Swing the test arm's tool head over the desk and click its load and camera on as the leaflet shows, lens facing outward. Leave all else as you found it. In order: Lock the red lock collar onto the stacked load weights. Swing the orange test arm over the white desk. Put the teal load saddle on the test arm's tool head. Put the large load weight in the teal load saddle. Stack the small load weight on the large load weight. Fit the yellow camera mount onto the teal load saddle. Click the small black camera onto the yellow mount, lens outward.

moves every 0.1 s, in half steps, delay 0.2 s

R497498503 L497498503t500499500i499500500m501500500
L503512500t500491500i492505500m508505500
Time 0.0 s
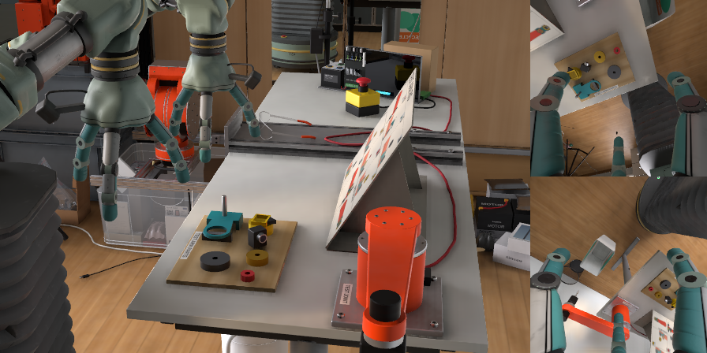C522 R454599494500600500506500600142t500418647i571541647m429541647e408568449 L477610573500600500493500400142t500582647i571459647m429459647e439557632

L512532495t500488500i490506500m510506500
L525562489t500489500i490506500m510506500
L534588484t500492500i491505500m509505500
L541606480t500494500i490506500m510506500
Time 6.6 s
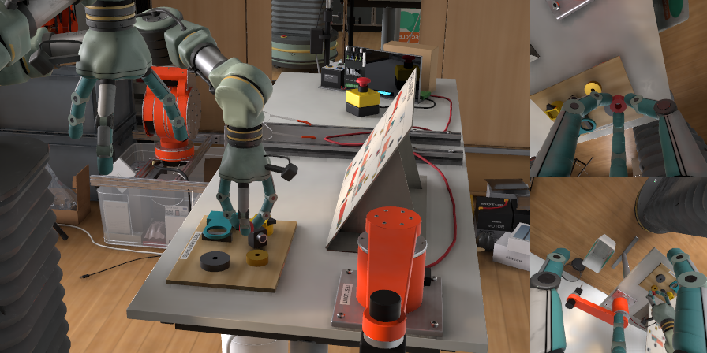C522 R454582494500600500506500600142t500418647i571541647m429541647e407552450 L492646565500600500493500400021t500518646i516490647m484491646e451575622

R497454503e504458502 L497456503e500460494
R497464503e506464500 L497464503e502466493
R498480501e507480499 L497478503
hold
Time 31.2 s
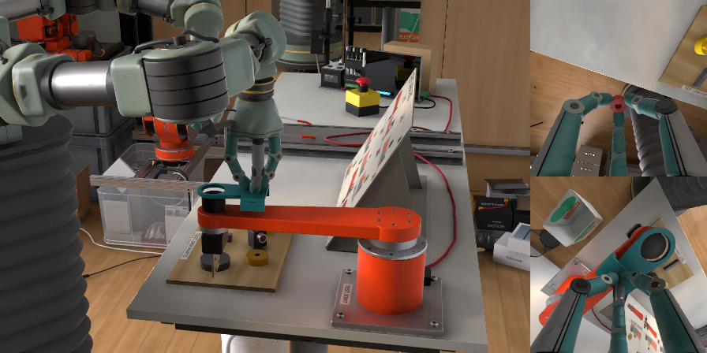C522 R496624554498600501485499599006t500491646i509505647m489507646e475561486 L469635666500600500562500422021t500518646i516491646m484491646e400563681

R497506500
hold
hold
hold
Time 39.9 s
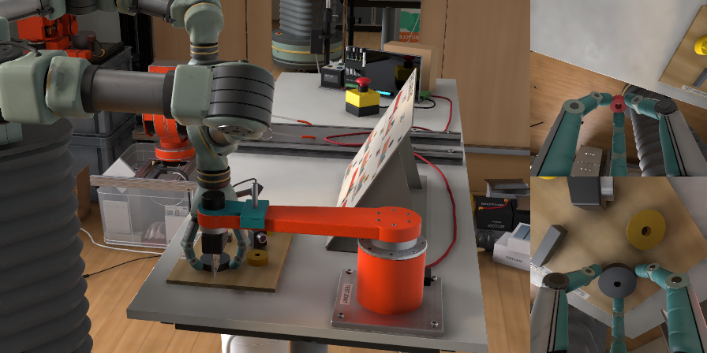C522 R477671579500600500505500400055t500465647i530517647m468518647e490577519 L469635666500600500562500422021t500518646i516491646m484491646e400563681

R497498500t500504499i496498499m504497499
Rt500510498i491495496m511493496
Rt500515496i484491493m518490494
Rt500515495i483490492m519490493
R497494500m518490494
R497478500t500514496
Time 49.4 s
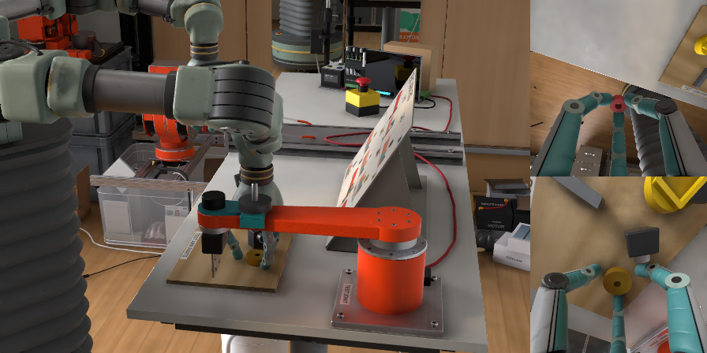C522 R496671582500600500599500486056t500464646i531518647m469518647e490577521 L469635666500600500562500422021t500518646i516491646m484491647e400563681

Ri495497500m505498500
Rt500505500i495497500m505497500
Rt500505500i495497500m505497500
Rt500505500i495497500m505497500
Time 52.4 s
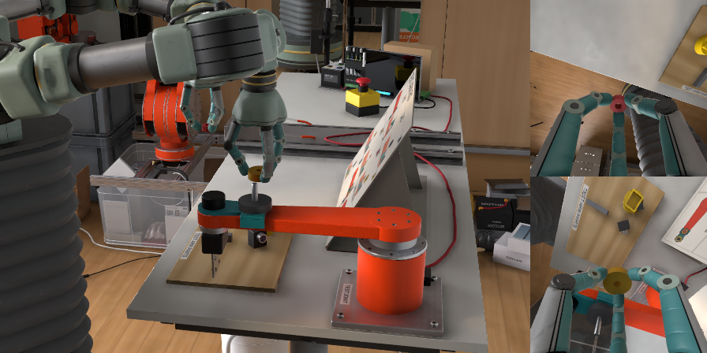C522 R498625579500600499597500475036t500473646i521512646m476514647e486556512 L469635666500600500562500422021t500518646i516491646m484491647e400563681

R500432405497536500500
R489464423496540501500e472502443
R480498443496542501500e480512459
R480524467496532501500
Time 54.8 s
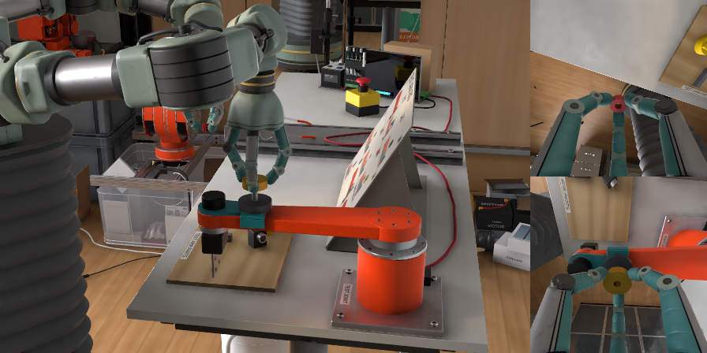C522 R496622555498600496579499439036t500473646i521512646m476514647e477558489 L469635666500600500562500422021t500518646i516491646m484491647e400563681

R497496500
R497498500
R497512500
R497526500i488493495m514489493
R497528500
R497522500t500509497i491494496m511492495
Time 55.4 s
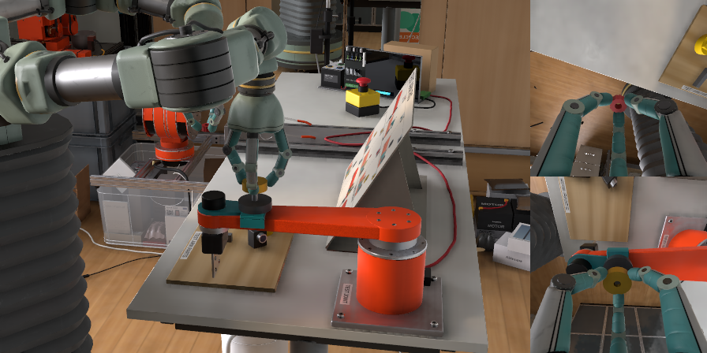C522 R496623555498600496579499439036t500473646i521512646m476514647e477559489 L469635666500600500562500422021t500518646i516491646m484491647e400563681

R497510500500500500500t500503499i497498499m504498499
Rt500499500i501501500m500501500
Rt500498500i502501500m498501500
Rt500497500i503502500m497502500
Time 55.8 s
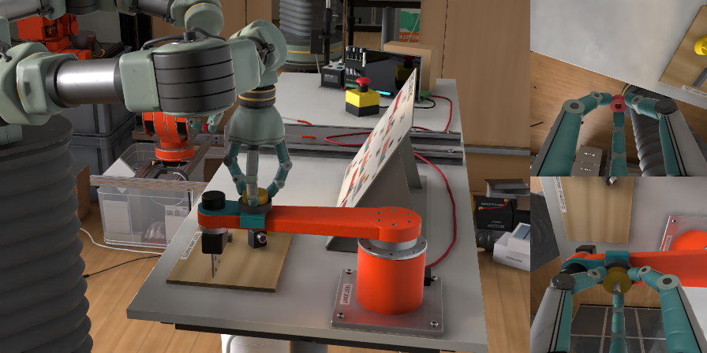C522 R497627555498600496579499439037t500472647i521512646m476514647e478560490 L469635666500600500562500422021t500518646i516491646m484491647e400563681

Rt500496500i504502500m497502500
Rt500494500i509505500m495503500
Rt500496500i508505500
Ri505503500
Ri501501500m499500499
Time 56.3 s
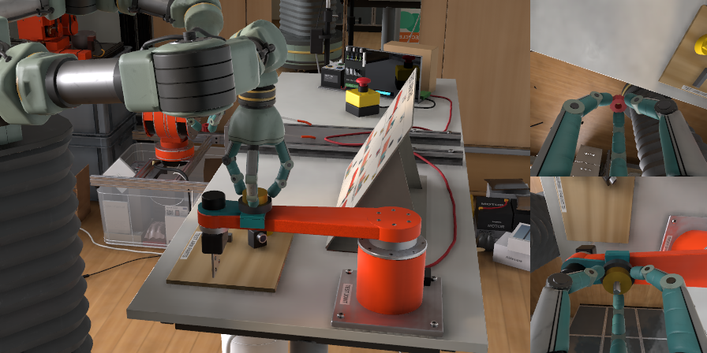C522 R497628555498600496579499439047t500467647i526514646m472516647e478561490 L469635666500600500562500422021t500518646i516491646m484491647e400563681

hold
hold
R496476501
R496454501502500499500
R496428501504500499500
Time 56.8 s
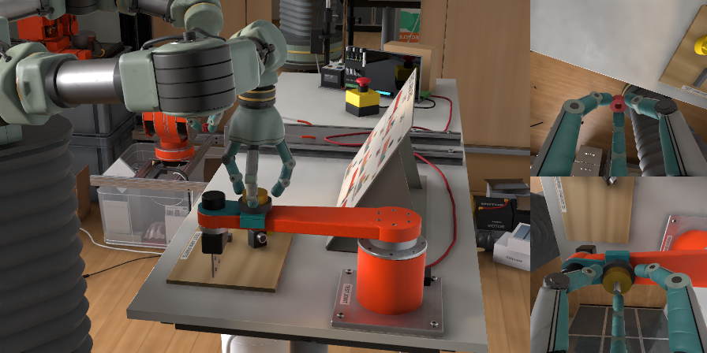C522 R496627555498600496579499439054t500465647i530517646m470517646e478561490 L469635666500600500562500422021t500518646i516491646m484491647e400563681

R496418498506500498500
R496424498
R497440500503500497500
R496466501
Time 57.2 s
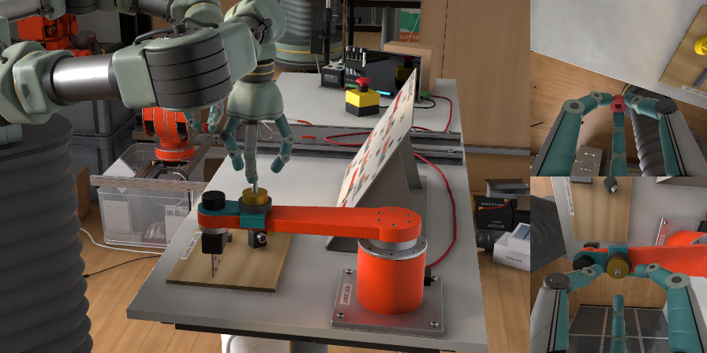C522 R496615555499600499579500439054t500465647i530517646m469517646e476558488 L469635666500600500562500422021t500518646i516491646m484491647e400563681

R496484501
hold
hold
R497498500
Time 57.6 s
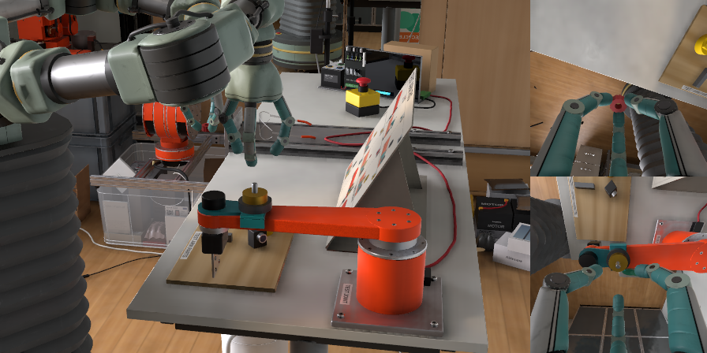C522 R496609555500600500579500439054t500465647i530517646m469517646e475555488 L469635666500600500562500422021t500518646i516491646m484491647e400563681

hold
B501501495
B502504484
B504507472
B506510462
B508512453
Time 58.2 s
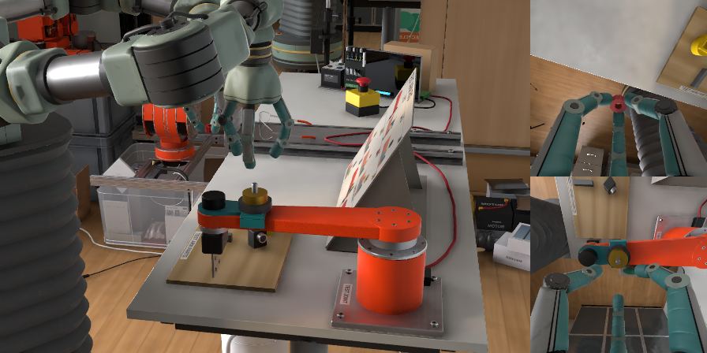C522 R496609551500600500577500437054t500465647i530517646m469517646e473555486 L471635664500600500560500420021t500518646i516491646m484491647e402563681

B509514444
B511516436
B512517429
B512518425
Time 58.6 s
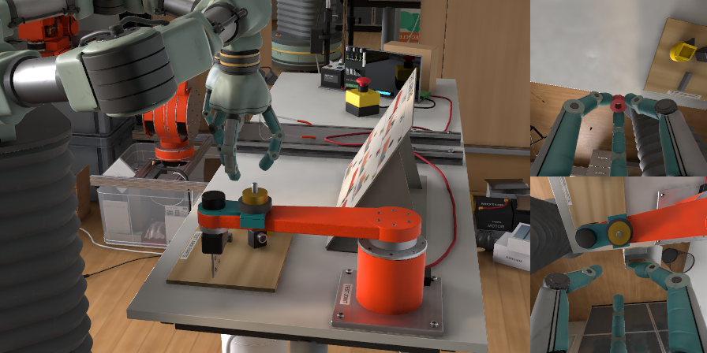C522 R490609538500600500567500426054t500465647i530517646m469517646e460555477 L483635653500600500547500412021t500518646i516491646m484491647e416563680

B512519423
B513519421
B513519422
B513519424
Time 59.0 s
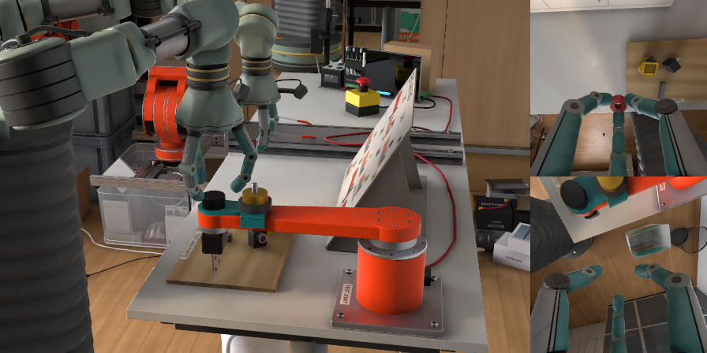C522 R479609518500600500548500412054t500465647i530517646m469517646e436555466 L498635632500600500526500403021t500518646i516491646m484491647e438563674

B512518428
B511516434
B510514441
B508513449
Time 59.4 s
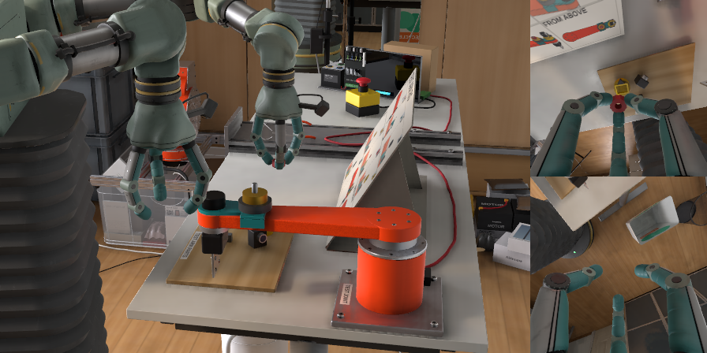C522 R464609503500600500528500404054t500465647i530517646m469517646e410555461 L508635609500600500504500400021t500518646i516491647m484491647e459563663

B506511458
B505508469
B503505480
hold
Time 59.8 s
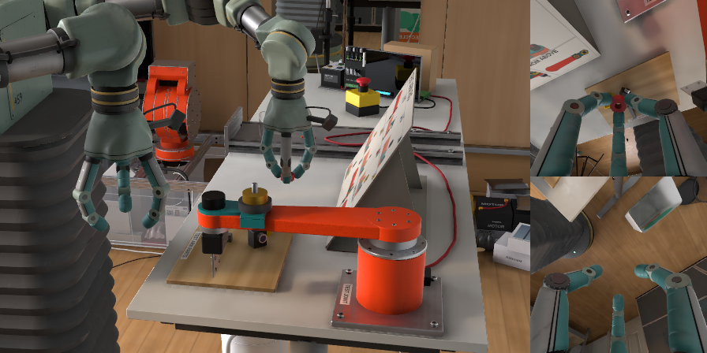C522 R452609494500600500513500401054t500465647i530517646m469517646e391556461 L511635593500600500489500401021t500518646i516491647m484491647e472563652

hold
hold
hold
hold
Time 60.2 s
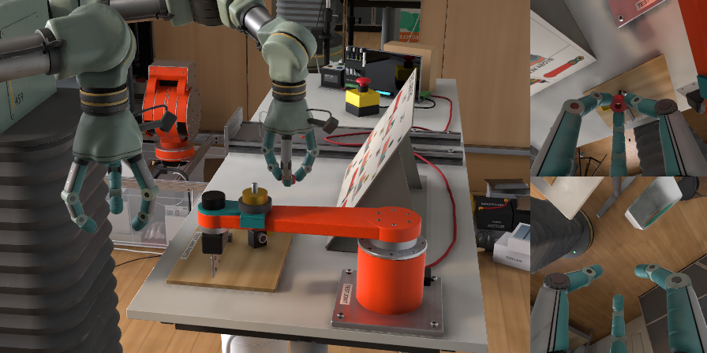C522 R450609493500600500511500401054t500465647i530517646m469517646e387556462 L511635590500600500487500401021t500518646i516491647m484491647e474563650

L493488495500508500500
L490474485500518500500
L482458470500530500500
L479448460500540500500
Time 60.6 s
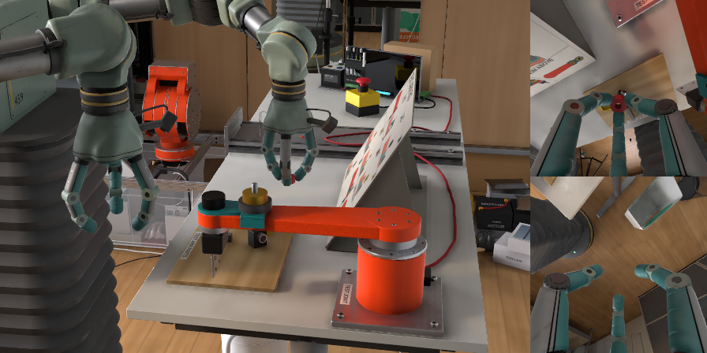C522 R450609493500600500511500401054t500465647i530517646m469517646e387555462 L511634590500600500484500401021t500518646i516491647m484491647e474563650

L474434448500552500500
L469426439500562500500
L466426432498566501500
L462436425498568501500
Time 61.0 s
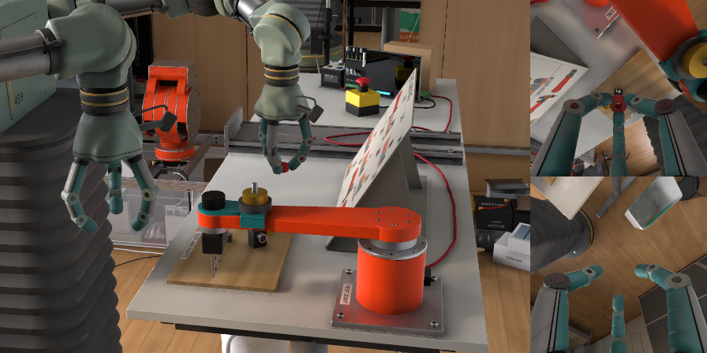C522 R450609493500600500511500401054t500465647i530517646m469517646e387555462 L507624581500600500457500410021t500518646i516491647m484491647e472557644

L461454418498568501500
L460472416499566498500
L462488422499558498500
L467498436500546500500
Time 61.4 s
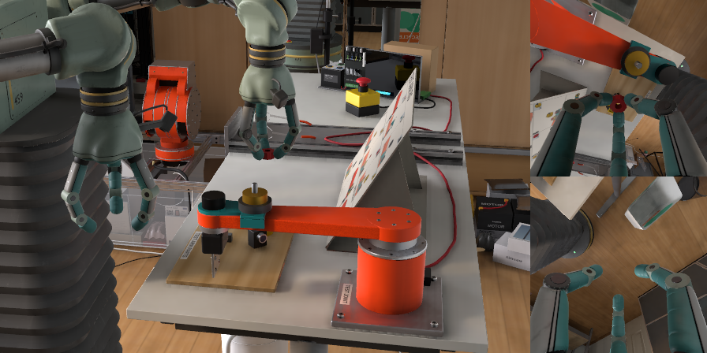C522 R450609493500600500511500401054t500465647i530517646m469517646e387555462 L500614566499600500423499437021t500518646i516491647m484491647e468550631

L476512457500532500500
L486524478500518500500
L493520492
hold
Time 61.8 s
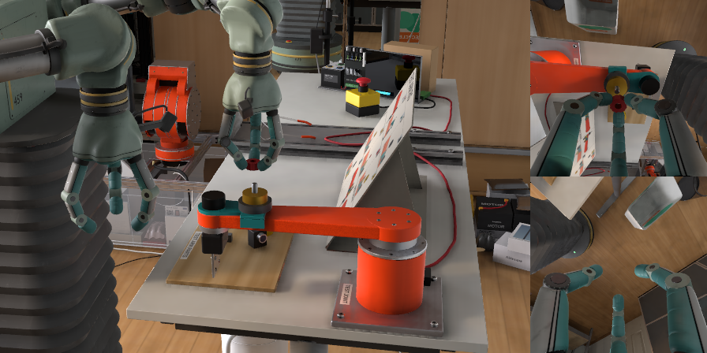C522 R450609493500600500511500401054t500465647i530517646m469517646e387555462 L495614554499600500408500461021t500518646i516491647m484491647e463551618

hold
L495498504
hold
hold
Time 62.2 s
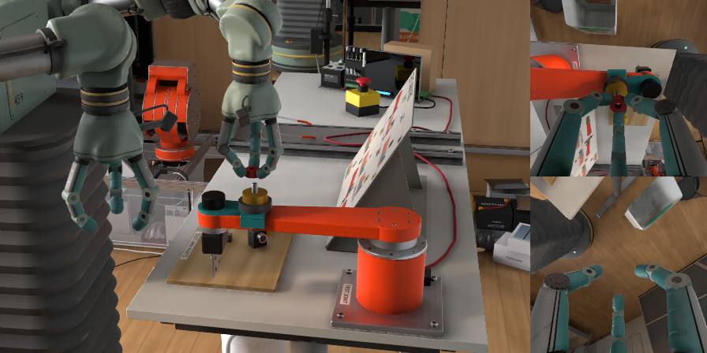C522 R450609493500600500511500401054t500465647i530517646m469517646e387555462 L495617554499600500407500462021t500518646i516491647m484491647e463553617

hold
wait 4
L501504504499502498500
L505512506
L505516506
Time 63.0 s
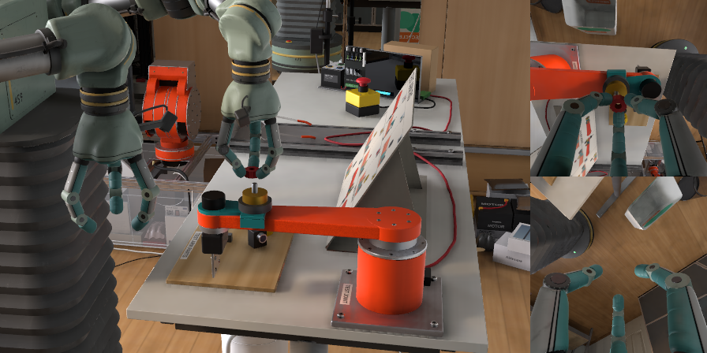C522 R450609493500600500511500401054t500465647i530517646m469517646e387555462 L495617554499600500407500462021t500518646i516491647m484491647e463553617

L501516504
L497514503
L495514504t500494498i491507495m511505495
L495508504
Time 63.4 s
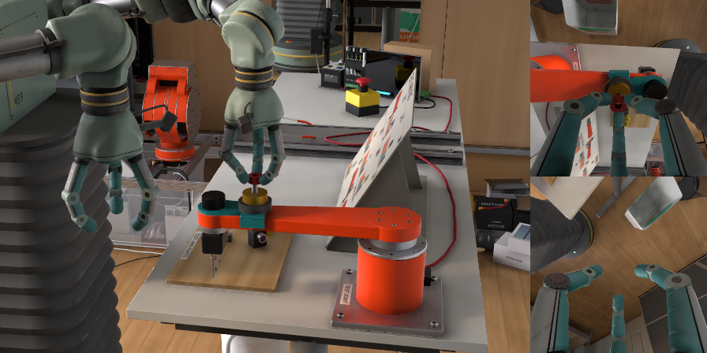C522 R450609493500600500511500401054t500465647i530517646m469517646e387555462 L496620554500600500407500463021t500518646i516491647m484491647e464555618

hold
L497498503
hold
hold
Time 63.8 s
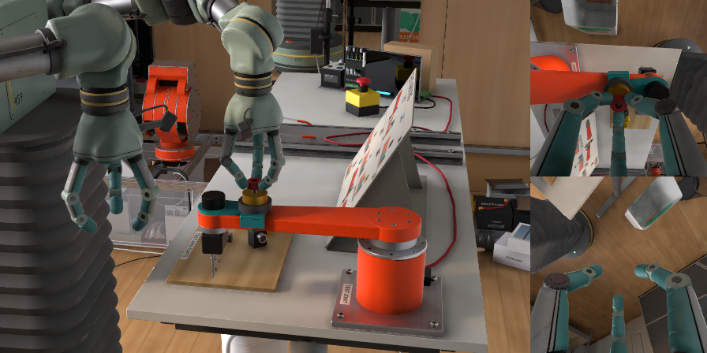C522 R450609493500600500511500401054t500465647i530517646m469517646e387555462 L496622554500600500407500463021t500519647i517492646m484491646e464556618

L497508503t500485493i481510489m519511489
L497518503t500474485i469516477m530517477
L497524503t500469480i463520469m536521469
L497522503
L498524504m535521469
L498530504t500471482
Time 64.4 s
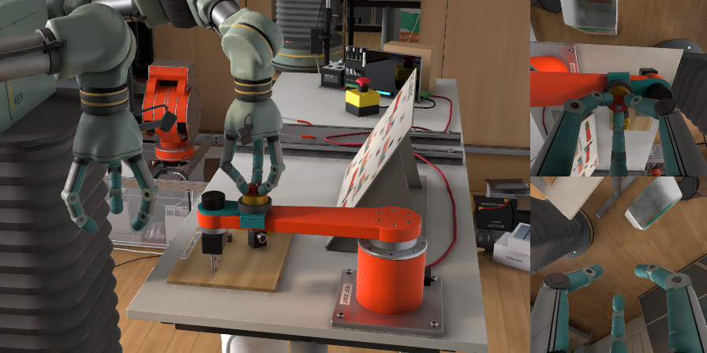C522 R450609493500600500511500401054t500465647i530517646m469517646e387555462 L496624554500600500407500463019t500517646i516492646m485491646e465558618

L498530504t500471481m535521470
hold
L498530504501500502500
hold
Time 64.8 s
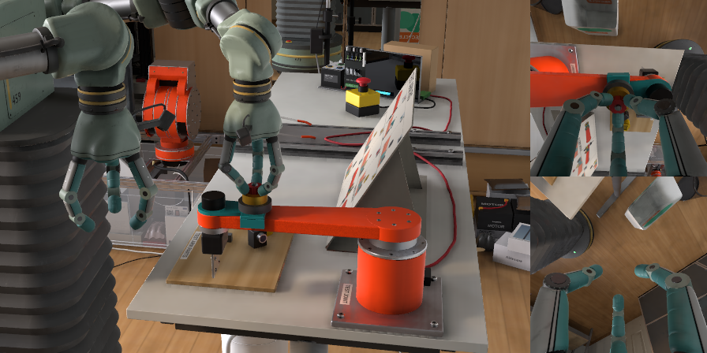C522 R449609493500600500511500401054t500465647i530517646m469517646e387555462 L496625554501600499407500463019t500516645i516491645m486491645e465558618

hold
L498520504
L498510504
L498502504
L497494503
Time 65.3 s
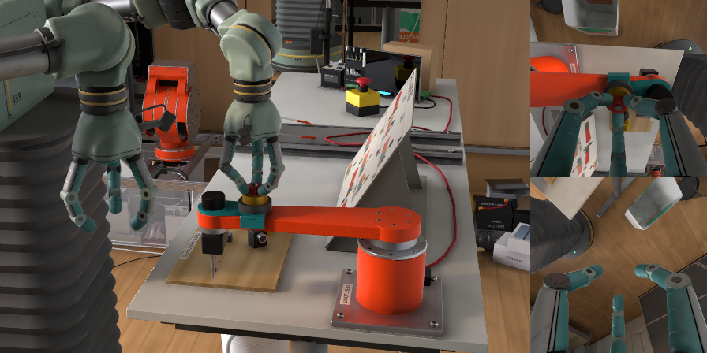C522 R449609493500600500511500401054t500465647i530517646m469517646e387555462 L496625554501600499407500463019t500516645i516492645m486491645e465558618

L495492504
hold
hold
hold
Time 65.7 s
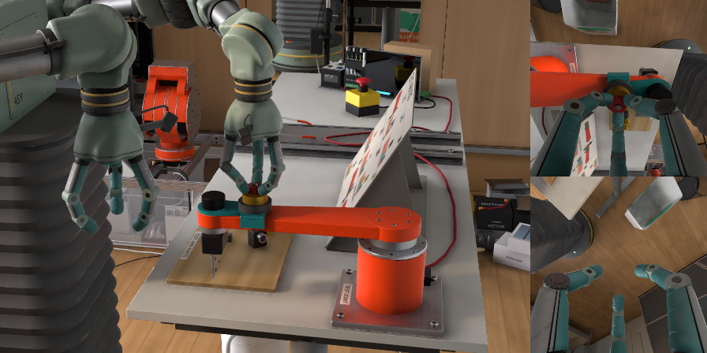C522 R450610493500600500511500401054t500465647i530517646m469517646e387555462 L496624554500600500407500463019t500517645i516492645m486491645e465558618

hold
hold
L498492504
L498488504
hold
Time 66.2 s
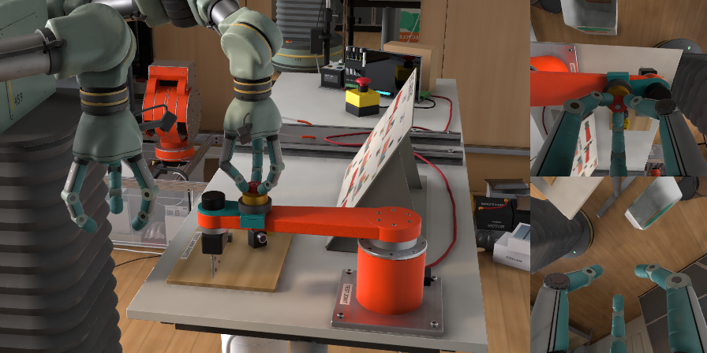C522 R450609493500600500511500401054t500465647i530517646m469517646e387555462 L495624554500600500407500463019t500517645i516492646m486491645e465557618

hold
hold
hold
L497506503
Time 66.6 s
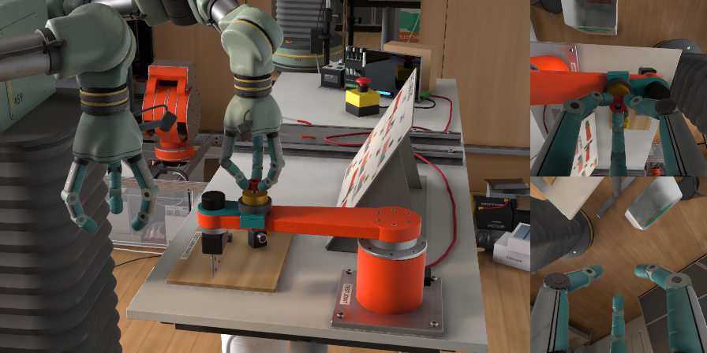C522 R450609493500600500511500401054t500465647i530517646m469517646e387555462 L496622554500600499407500463019t500517645i516492646m486491645e465557618

L497514503
L497520503
L497518503
L497522503
L498528504
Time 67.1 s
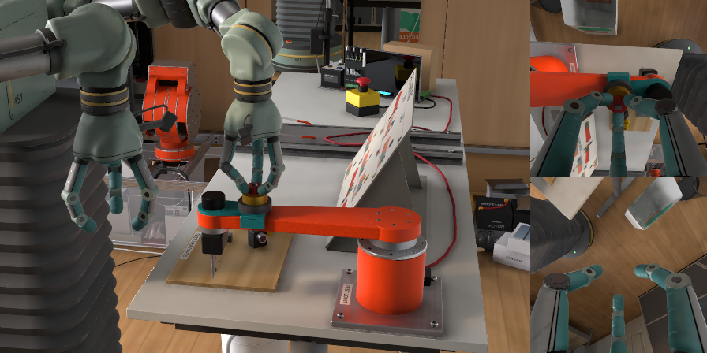C522 R450609493500600500511500401054t500465647i530517646m469517646e387555462 L496624554500600499407500463019t500517645i516492645m486491645e465558618

L498528504
hold
hold
L497530503
